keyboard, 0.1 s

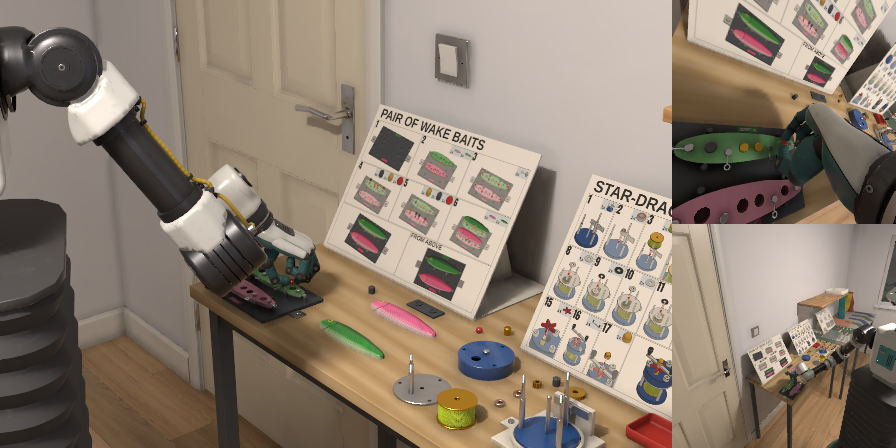R -92 811 1704, 0 100 0, 99 0 14, 0, tips 17 35 106, 19 56 108, 6 45 63, -10 42 56, -22 42 51. Base. Camera 837, -1 38 93, 100 2 0

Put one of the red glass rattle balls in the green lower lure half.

> d1 f1 w1 x1
